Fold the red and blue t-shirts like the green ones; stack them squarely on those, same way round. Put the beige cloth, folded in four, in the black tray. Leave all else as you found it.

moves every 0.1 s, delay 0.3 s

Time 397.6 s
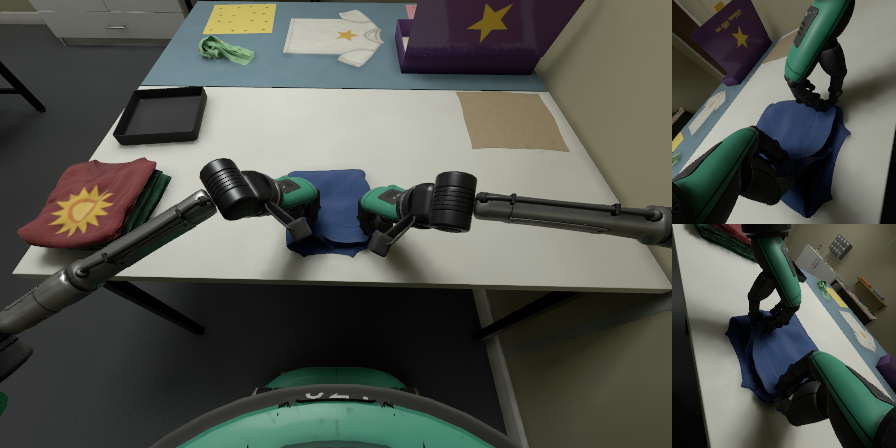C558 R516620319500600500440500580023t515529625i522566626m504568625r487568623l471570610e609552269 L483621324500600500440500420025t515473624i521433626m504433625r486432623l471428610e399580257 E500551

Lt500499500
Lt500499500i500501500
hold
hold
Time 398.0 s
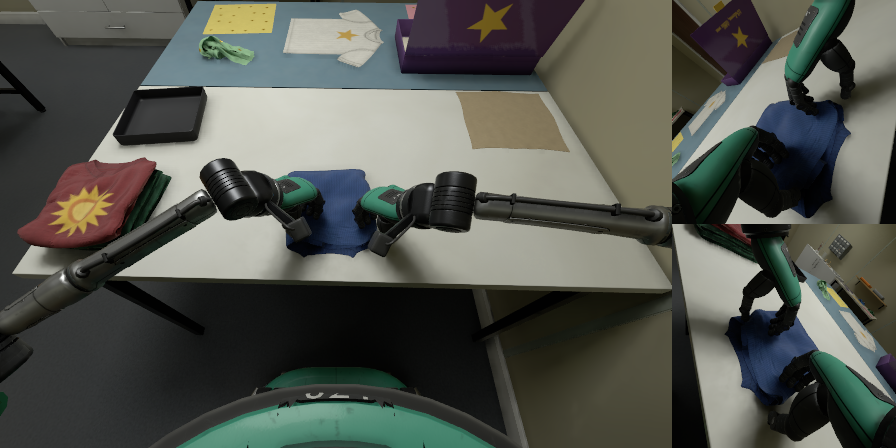C558 R516620319500600500440500580042t515518625i521575625m504575625r488576622l472578609e609552269 L483621324500600500440500420043t515482624i521424626m504425625r488425622l473422609e399580257 E500551

R501499499 L499500499
R501499497500500499500 L498499496
R502499494499500498500 L497499494499500501500e495496500
R502499492498500498500 L496499492498500502500
R503499491497500498500 L496500491
R504499491 L496500489498500501500
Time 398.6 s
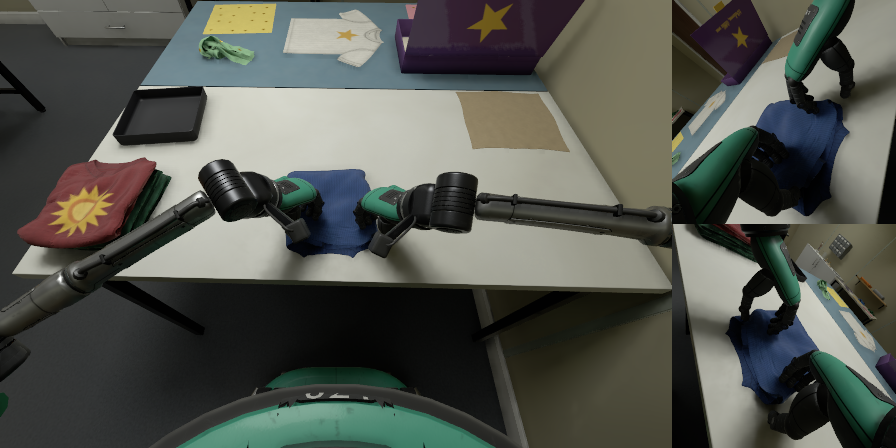C558 R517620319501600500440501580042t515518625i521575625m504575625r488576622l472578609e609552269 L482620323500600500440500420042t515482624i521425625m504425625r488425622l473422609e398580256 E500551

R504499490498500499500 L494500488497500502500
R506499488497500498500 L493499486
R506498488 L492499485498501501500
R506497492498500498500 L491499485498500501500
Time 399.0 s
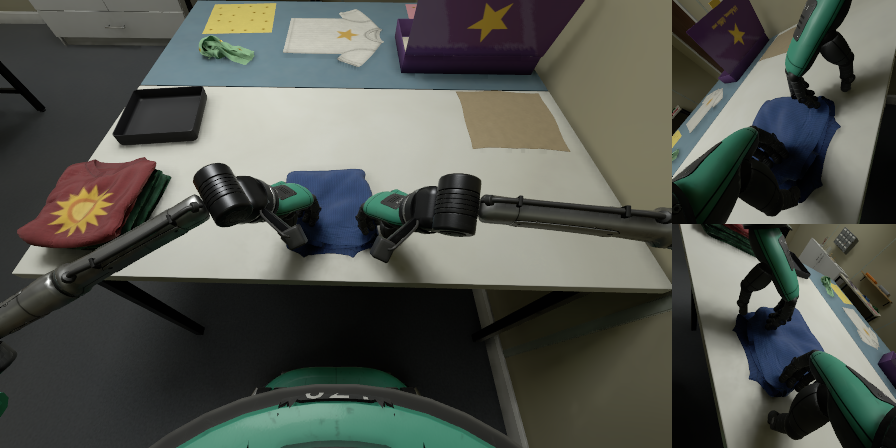C558 R518619315503600496441505580042t515518625i521575625m504575625r488576622l472578609e610551268 L480620319497600496440495420042t515482624i521425625m504425625r488425622l473422609e396578255 E500551

R505497495 L492499488498500502500
R505495498 L493498493
R505493500 L494497497
R504491502 L494494500
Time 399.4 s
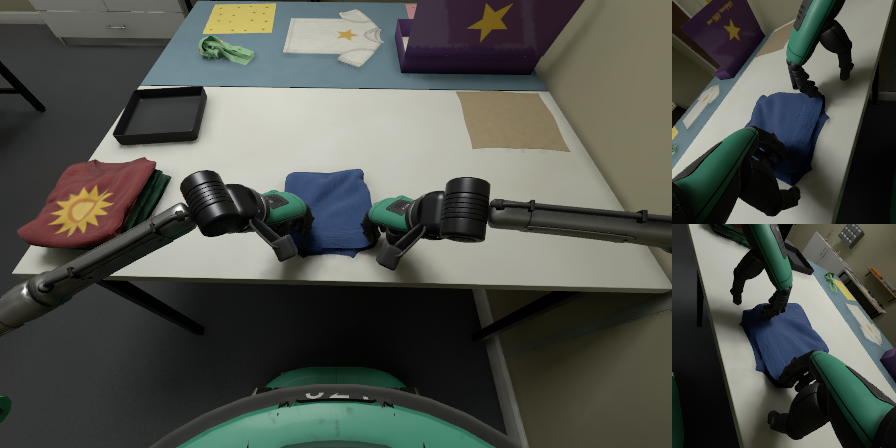C558 R521619311505600494441508580042t515518625i521575625m504575625r488576622l472578609e612550267 L477620313495600494440492421042t515482624i521425625m504425625r488425622l473422609e392576252 E500551

R503489503501500501500 L495490501
R503487503e503491499 L495487502
R503487504 L496486503500500499500
R502487506 L496485504
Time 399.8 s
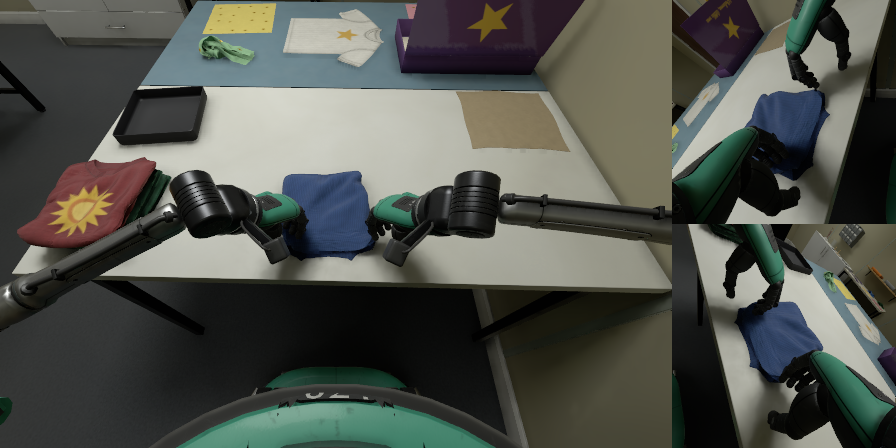C558 R522616311505600493441508580042t515518625i521575625m504575625r488576622l472578609e613548265 L474618313495600494440492421042t515482624i521425625m504425625r488425622l473422609e391575251 E500551

R501486507 L497484505
R501486507 L498484505501500500500
R501487507 L499485506
R501488507 L499486506
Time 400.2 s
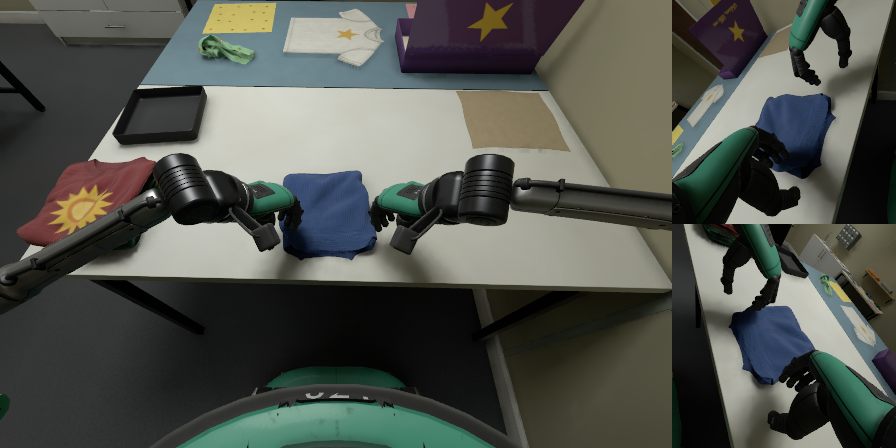C558 R523611313504600494441507580042t515518625i521575625m504575625r488576622l472578609e614545265 L473612314496600494440492421042t515482624i521425625m504425625r488425622l473422609e389572252 E500551

R500490506 L499489505
R500495503
hold
hold
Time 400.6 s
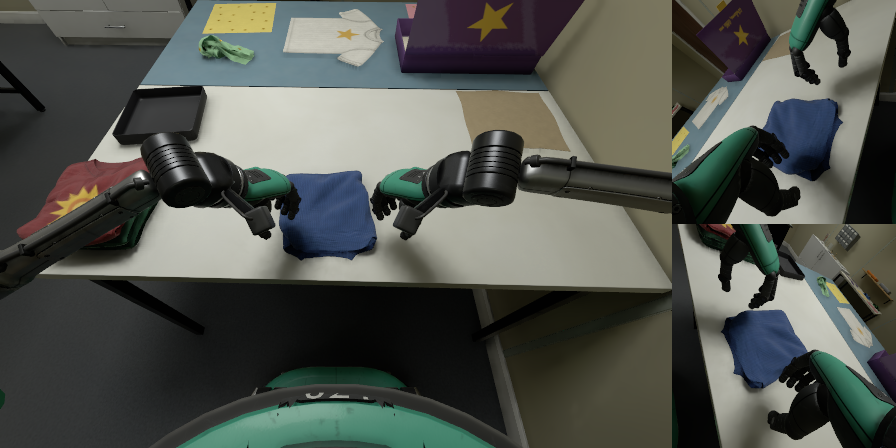C558 R524605316504600494441507580042t515518625i521575625m504575625r488576622l472578609e614543266 L472607316496600495440493421042t515482624i521425625m504425625r488425622l473422609e389571254 E500551

R498500505 L501500505
R495500512 L502500511
R492500517 L502500517500499500500
R491500519 L502500519500498500500
R491500521 L502500521500498500500
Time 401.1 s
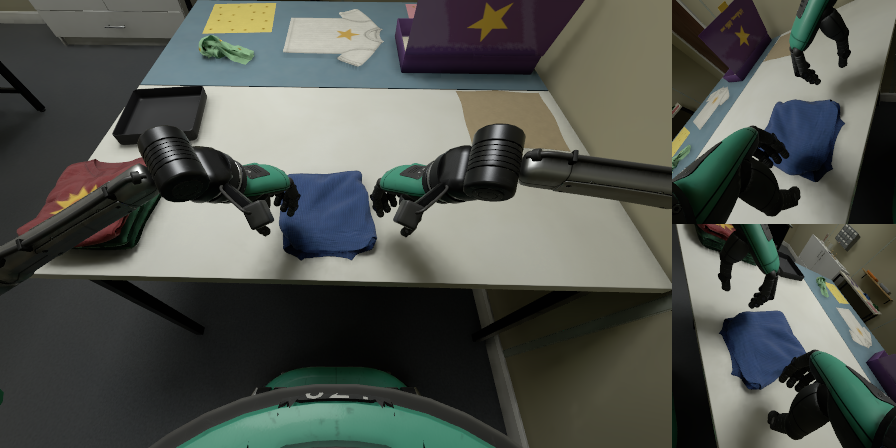C558 R523605318505600494441507580042t515518625i521575625m504575625r488576622l472578609e613543268 L473606318496600495440493421042t515482624i521425625m504425625r488425622l473422609e390571256 E500551

R490499523501499500500 L502499522500498500500
R490500524 L502499523500498500500
R490500526e485499516 L503500524501498500500
R489500526 L503501525501498500500
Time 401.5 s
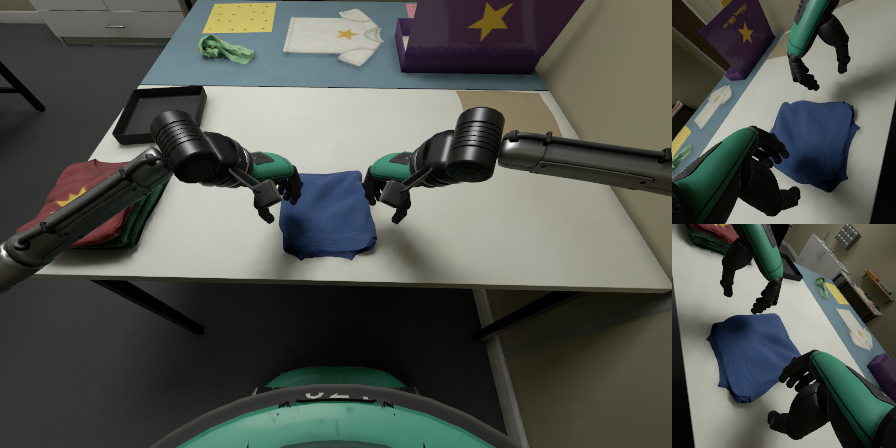C558 R520605325505600494440508580042t515518625i521575625m504575625r488576622l472578609e608544273 L473606326496600494441493419042t515482624i521425625m504425625r488425622l473422609e394573261 E500551

R489500527 L503500526501497500500
R489501527500499501500 L502500526500497500500
R490501527 L503500526
R491501526 L503502525500498500500
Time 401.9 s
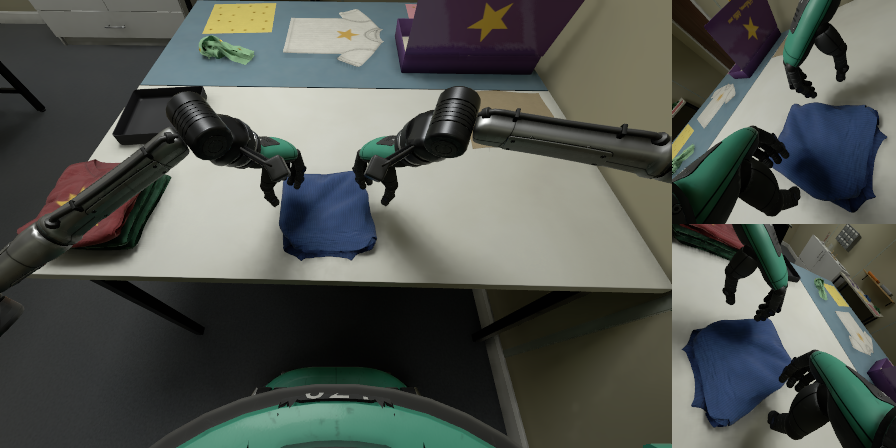C558 R516605335505600494440507580042t515518625i521575625m504575625r488576622l472578609e603544278 L474606334496600494443493418042t515482624i521425625m504425625r488425622l473422609e398574265 E500551

R491502525 L503503523
R492506523 L502505521
R492509521 L502508519
R494511519 L502511518
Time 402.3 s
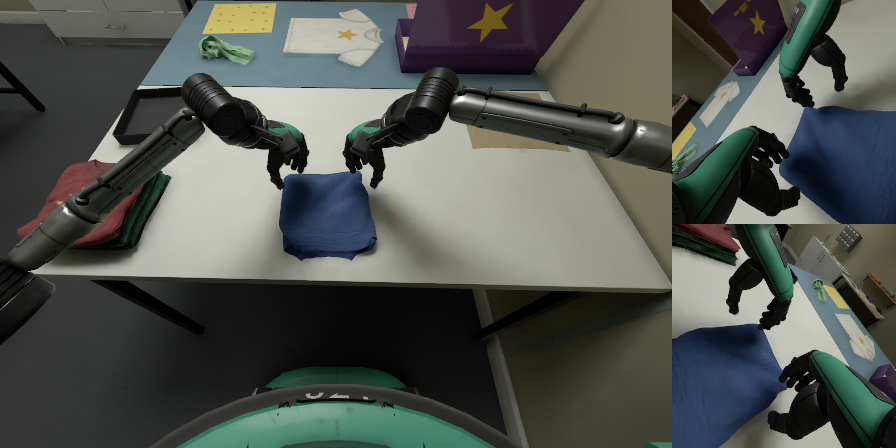C558 R512606346504600494439507579042t515518625i521575625m504575625r488576622l472578609e596545284 L476607345496600493446492416042t515482624i521425625m504425625r488425622l473422609e404574271 E500551

R494511517e485502508 L502511516
R495510515 L501510513
R496508512 L501508511
R498505507 L501505506
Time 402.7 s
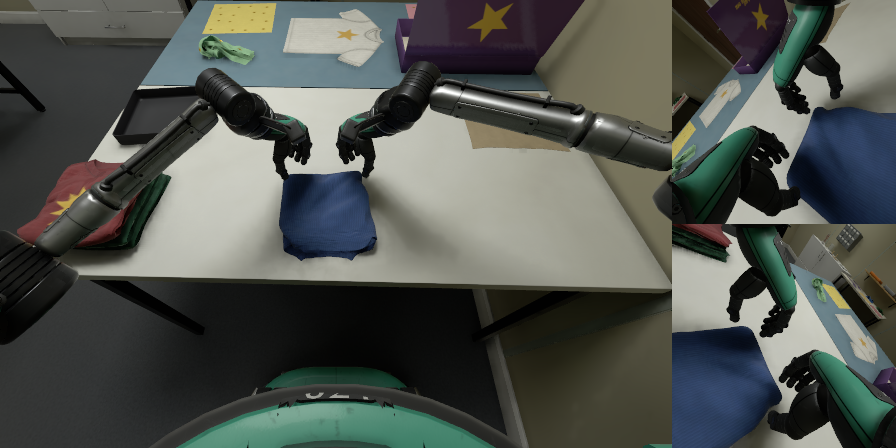C558 R508609355504600494439507579042t515518625i521575625m504575625r488576622l472578609e588548289 L477610354496600493447492416042t515482624i521425625m504425625r488425622l473422609e410574275 E500551

hold
hold
hold
hold
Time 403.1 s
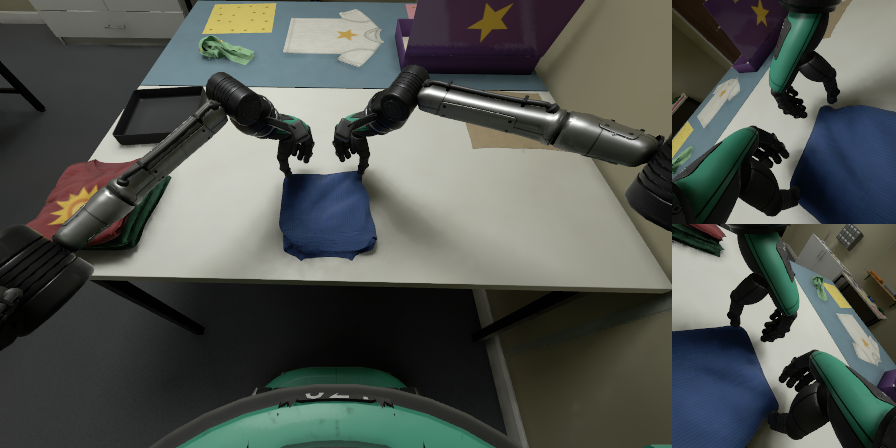C558 R507612360504600494439507579042t515518625i521575625m504575625r488576622l472578609e585548290 L477613358496600494447492416042t515482624i521425625m504425625r488425622l473422609e412574276 E500551

R500503500 L499503500
R500506500 L499506501
R500508500 L500509501
R500509500 L500509500
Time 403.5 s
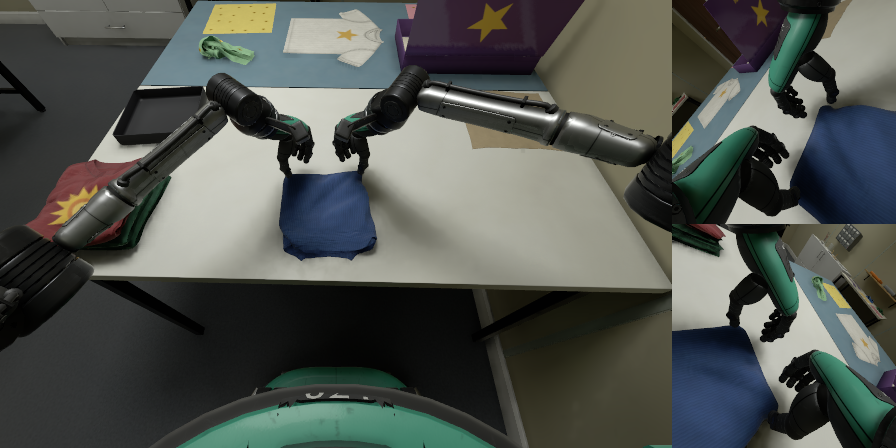C558 R507612360504600495439507579042t515518625i521575625m504575625r488576622l472578609e585548290 L477613358496600494447493416042t515482624i521425625m504425625r488425622l473422609e412574276 E500551

R500511500 L500511499
R500512500 L500512500
R500512500 L500513500
R500513500 L500513500
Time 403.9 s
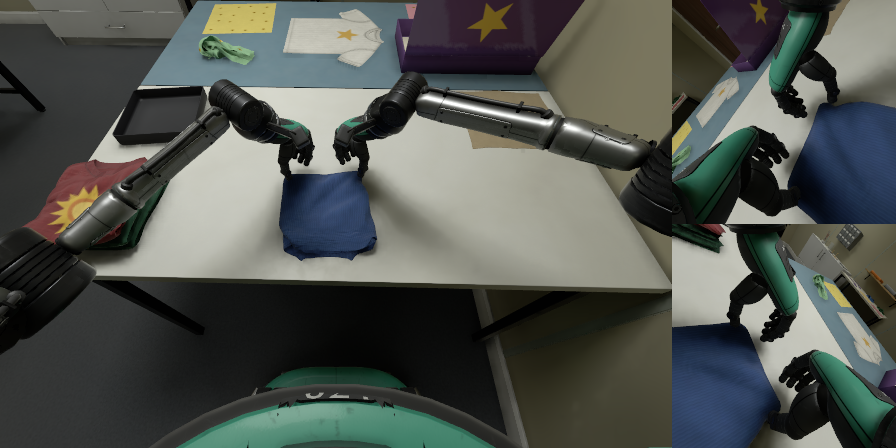C558 R507616360504600494439507579042t515518625i521575625m504575625r488576622l472578609e584550290 L477617358496600494447493416042t515482624i521425625m504425625r488425622l473422609e412575275 E500551

R500512500 L500512500
R500511500 L500510500
R500509500 L500509500
R500507499 L500508500
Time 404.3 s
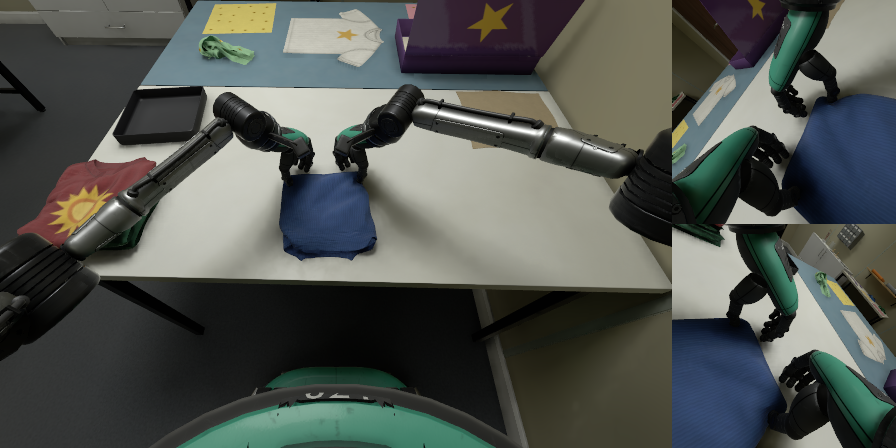C558 R507621360504600494439507579042t515518625i521575625m504575625r488576622l472578609e583552290 L477622358496600494447492416042t515482624i521425625m504425625r488425622l473422609e413576275 E500551

R500504499 L500505500
hold
Lt500499500
hold
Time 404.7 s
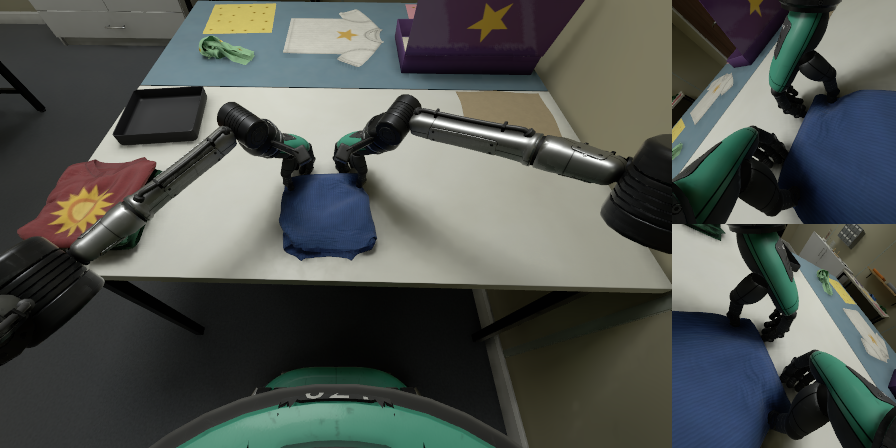C558 R507624360504600495439507579042t515518625i521575625m504575625r488576622l472578609e582554290 L477625358496600494447493416042t515482624i521425625m504425625r488425622l473422609e414577275 E500551

hold
Ri500501500
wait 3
Rt500501499r500499500l500499500 Li500501500r500501500l500499500
R501502500t500505500i500496500m500495500r500495500l500494500 L498502499t500495500i500505500m500505500r500505500l500504500
R502502499 L498503498
R502502498i500495500m500495500r500495500l500494500 L498503498i500505500m500505500r500505500
R502502498t500504500i500496500m500495500r500495500l500495500 L498503498t500496500i500505500m500505500r500505500l500504500
R502502498t500504500i500496500m500495500r500495500l500495500 L497503498t500496500i500506500m500505500r500505500l500504500
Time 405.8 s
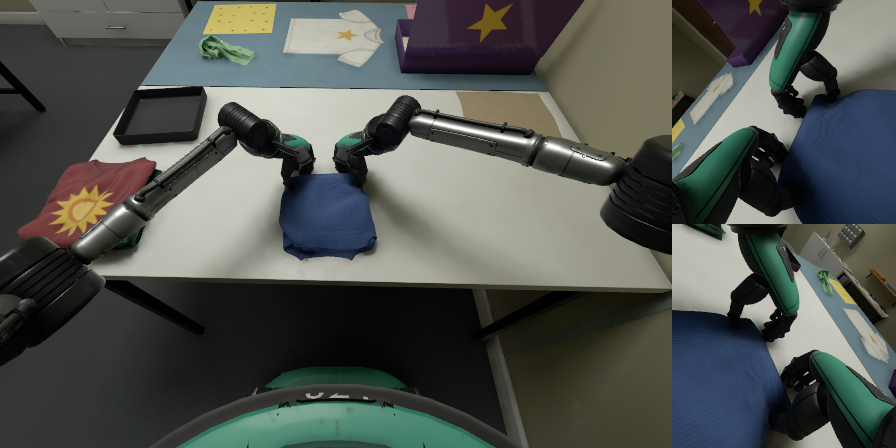C558 R507624360504600495439507579040t515519624i521575625m504574625r488574622l472576609e582554290 L477625358496600494447492416040t515481624i521426625m504426625r488426622l473423609e414577275 E500551

R502502498t500504500i500495500m500495500r500495500l500495500 L497503498t500496500i500506500m500505500r500505500l500504500
R502502498t500504500i500495500m500495500r500495500l500495500 L498503497t500496500i500506500m500505500r500505500l500505500
R502502498t500504500i500495500m500495500r500495500l500495500 L498503497t500496500i500506500m500505500r500505500l500505500
R502502498t500505500i500495500m500495500r500495500l501495500 L498503498t500496500i500507499m500505500r500505500l500505500
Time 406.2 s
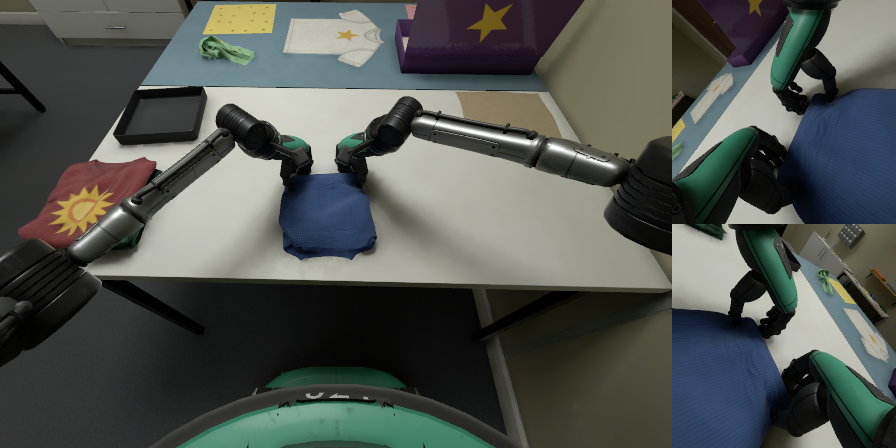C558 R508624359504600495439507579028t515525624i521568625m504566625r488567622l472568609e583554289 L476625357496600494447493416028t515477624i521434626m504434625r488434622l473429609e412578274 E500551

R502502498i500495500m500495500r500495500l501495500 L497503498t500496500i500507499m500505500r500506500l500506500
R503502498t500505500i500494500m500495500r500494500l500495500 L497503497t500495500i500507499m500505500r500506500l500506500
Rt500505500i500494500m500495500r500494500l500495500 Lt500495500i500506500m500505500r500506500l500506500
Rt500505500i500493500m500495500r500494500l500495500 L498504498t500495500i500506500m500506500r500506500l500506500
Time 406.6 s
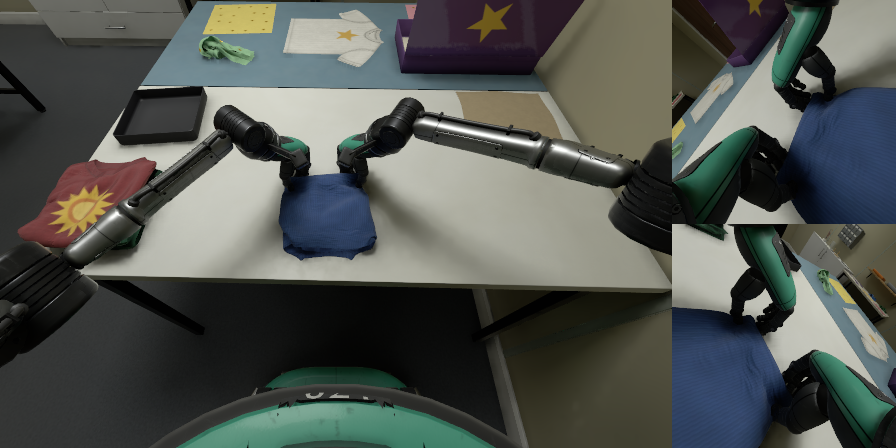C558 R508624358504600495439507579019t515528624i521564626m504561625r488561622l472562609e584554289 L476625356496600494447493416020t515473624i521439626m504439625r488439622l472434609e412578273 E500551

R501503500t500505500i500492499m500495500r500494500l500495500 Lt500495500i500508499m500506499r500506500l500506500
Rt500506500i500491499m500494500r500494500l500495500 Lt500494500i500509498m500506499r500506500l500506500
Rt500502499i500490498m500494499r500495500l500495500 Lt500498499i499507498m500507499l500506500
Rt500504499i500494498l500496500 L498504500500500500500t500498499i499504498l501505500
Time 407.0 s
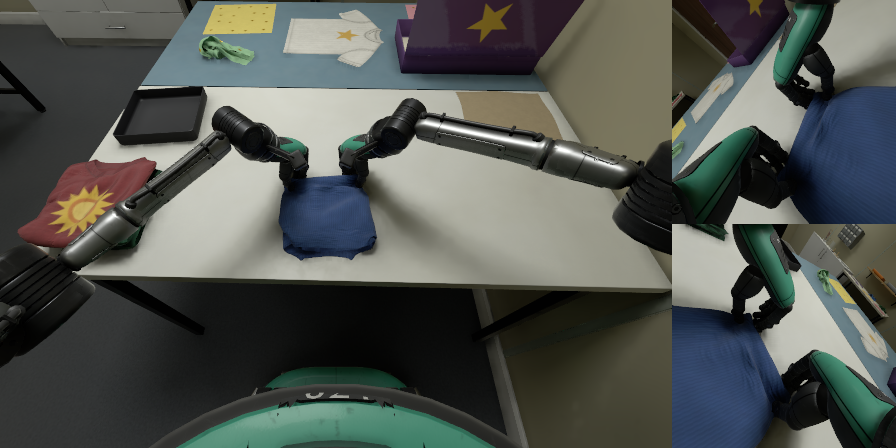C558 R508624358504600495439507579010t515532625i521559627m504555626r488554622l472556609e585554289 L475625356496600494447493416012t515470625i521443627m504444626r488447622l472442610e411578273 E500551

Rt501517495i499488496m501495497 Lt500494499i499505499m500502499
Rt503529490i498484493m501493496 Lt501482496i499510497m501504497
Rt504536484i497479491m501491495 L499504499t502471490i499516493m501507495
Lt504464485i498521491m501510495
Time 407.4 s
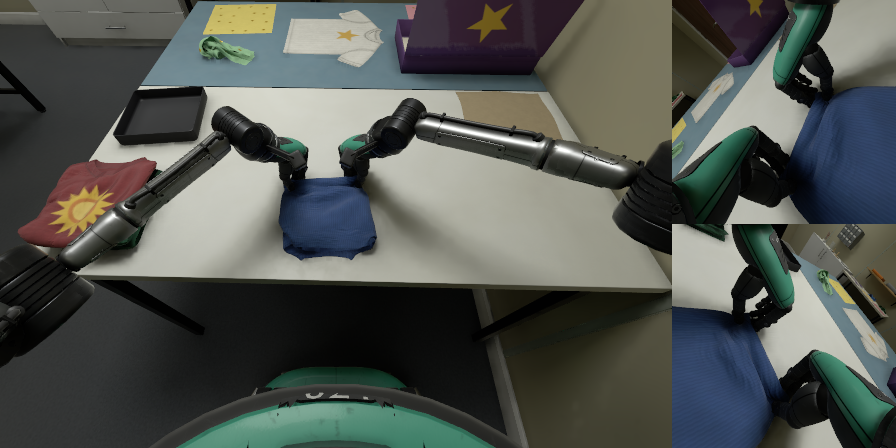C558 R508624358504600495439506579006t515532625i522555627m504551626r488548622l472550609e585554289 L475625356496600494447493416008t515471625i521446626m504449627r488452622l472450610e411578272 E500551

Lm501511495
hold
Li497521491m501512494
Rt503533485m501489494 Lt504467485
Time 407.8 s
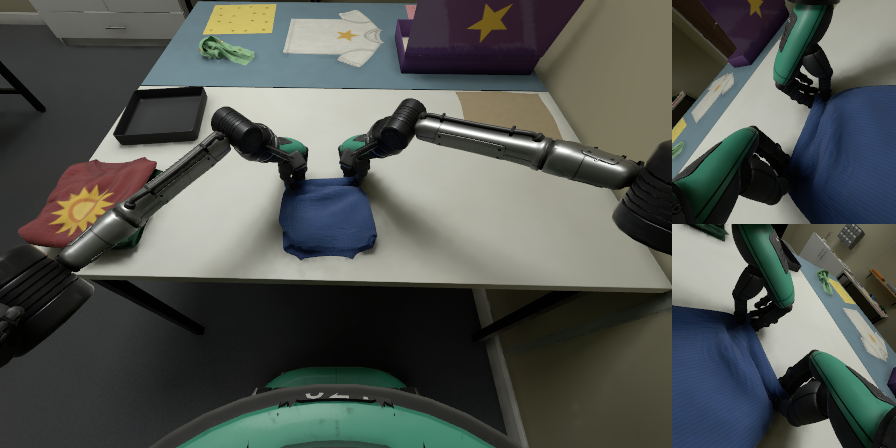C558 R508624358504600495439506579002t516536625i524554627m504552626r488547622l472549609e585554289 L475625356496600494447493416003t515465625i521447627m504447627r488452622l473451610e411578273 E500551

Li497522491
hold
Lt503466485m499513494
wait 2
Lt504465484i497521490
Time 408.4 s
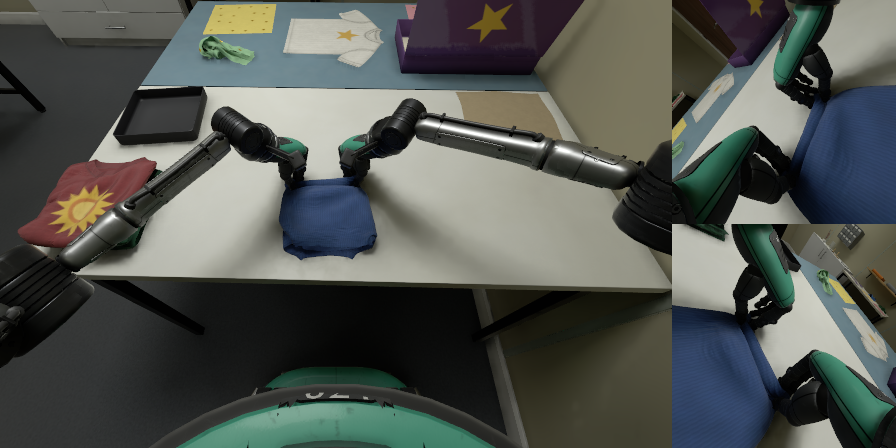C558 R508624358504600495439506579002t516536625i524554627m505552626r488547622l472549609e585554289 L475625356496600494447493416003t515466625i522448626m505447627r488452622l473451610e411578273 E500551

R502501499 L498502499
R502497497 L498498498500500500500e494497499
R502491496501501500500 L499493496501501500500
R502486494e509491498 L499487495501501499500
R502482493502501501500 L499483493501501499500
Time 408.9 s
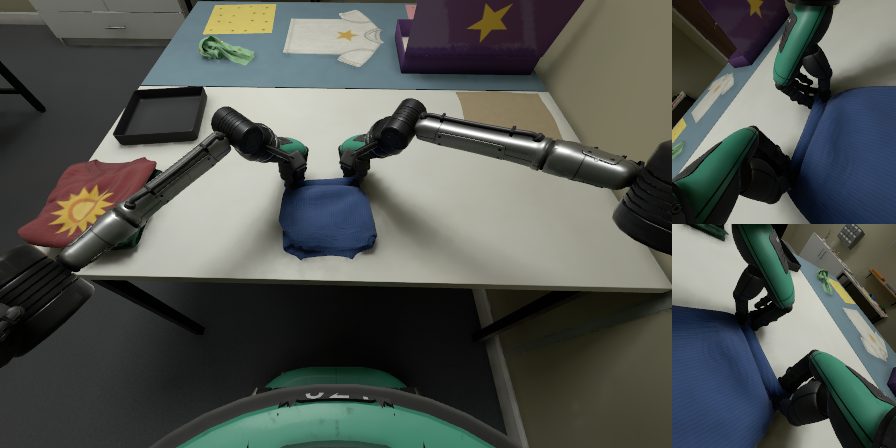C558 R508624358504600495439506579002t516537625i524554627m505552626r488547622l472549609e585554289 L475625355496600494447493416003t515466625i522447626m501449626r488453622l473451610e411578272 E500551

R502481491 L499480493502501499500
R502480491501501501500 L500480492502501499500
R502479491502501501500 L500479491502501499500
R502478490502501502500 L500479491
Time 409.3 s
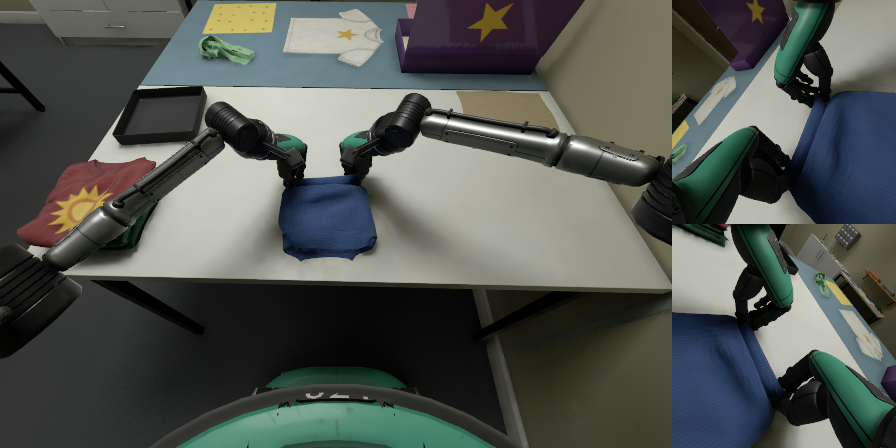C558 R509618355503600497440504580002t516537625i524554627m505552626r488547622l472549609e590551287 L475620353498600496445495416002t515465625i522447626m501449626r488453622l473451610e407576271 E500551

R502478489 L500479491501500499500
R501480490501500501500 L500479491502500499500
R501482491501501501500 L500482491502501499500
R501484492501501501500 L499484492501501499500
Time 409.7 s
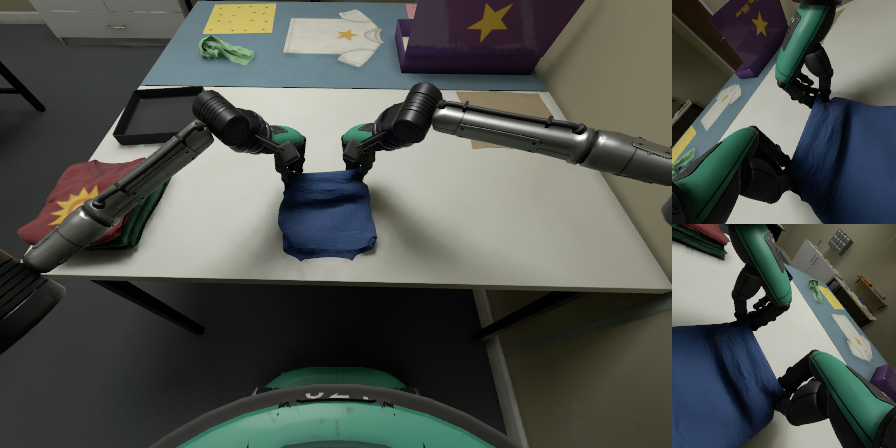C558 R509611351501600499441502581002t516537625i524554627m505552626r488547622l472549609e593549285 L476612350499600498444498417002t515465625i522447626m501449626r488453622l473451610e405575270 E500551

R502486492501500501500 L500487493501501499500
R501491494 L500490495
R501495497 L500495497
R500499499500500500500
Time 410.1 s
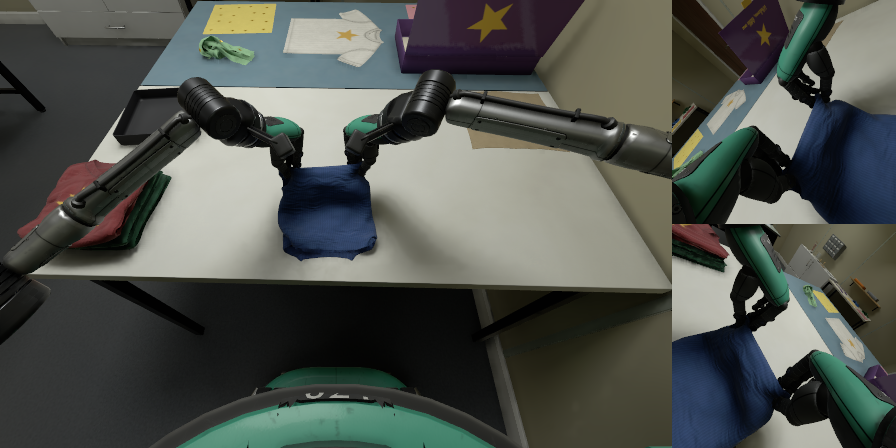C558 R510604348500600501442499581002t516537625i524554627m505552626r488547622l472549609e597546283 L476605347500600501444501417002t515465625i522447626m501449627r488453622l473451610e402574269 E500551

hold
hold
hold
hold
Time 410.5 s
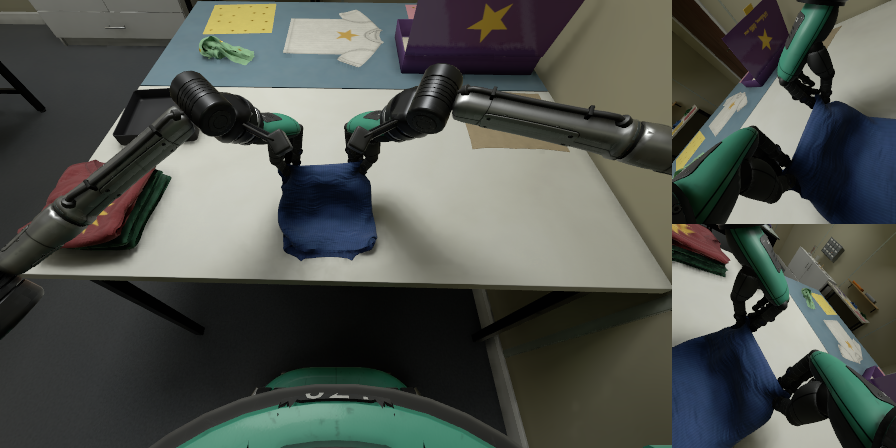C558 R510601346499600501442498581002t516537625i524554627m505552626r488547622l472549609e598546282 L476602345501600502443502418002t515465625i522447626m501449627r488453622l473451610e401573269 E500551

R501495497 L500496497
R501491494501500500500e505493498 L500491495
R501487493 L501487493501500499500
R501487492501501501500 L501486492
R502485492 L501486492501501499500
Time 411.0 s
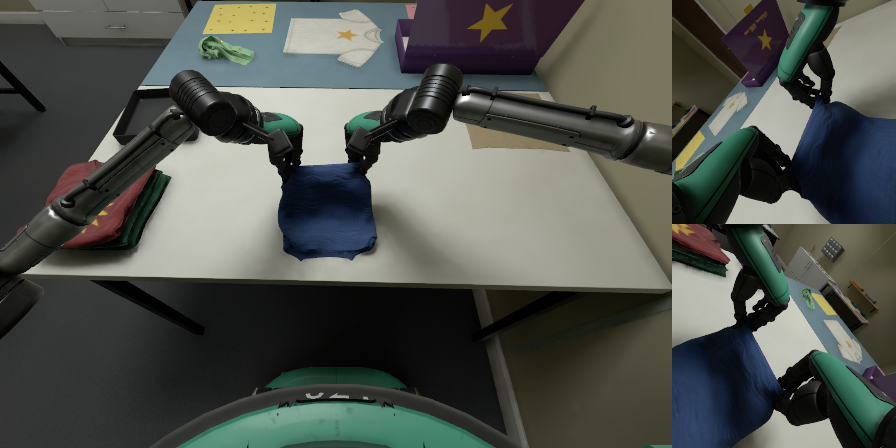C558 R510600345499600501442498581002t516537625i524554627m505552626r488547622l472549609e598546282 L476602345501600501443502418002t515465625i522447626m501449627r488453622l473451610e401573269 E500551

R502484492501501501500 L502485493
R502483493 L502483494501500499500
R501483493501500501500 L502482494501500499500
R501481494501500501500 L501481494501501499500
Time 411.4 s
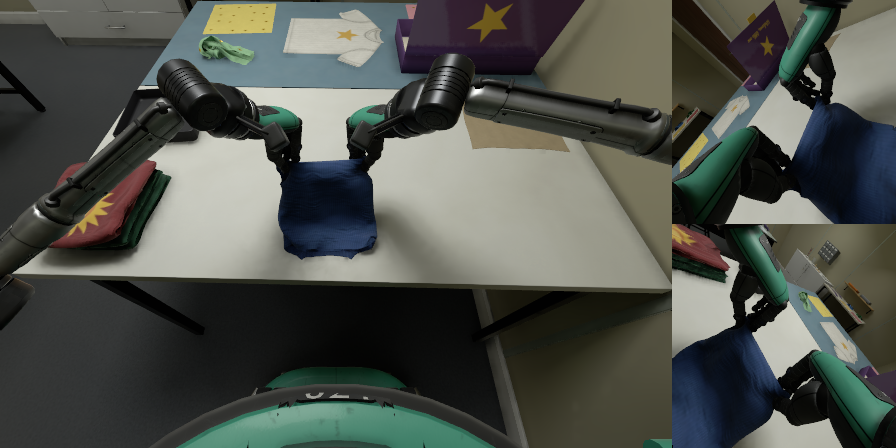C558 R510595342498600503442496582002t516537625i524554627m505552626r488547622l472549609e601543281 L477596342502600503443504418002t515465625i522447626m501449627r488453622l473451610e400572268 E500551

R502480495501500501500 L502480495501501499500
R503479497501500501500 L502479497502501499500
R502478498501500501500 L503478499
R502477500501500501500 L502477501501500499500
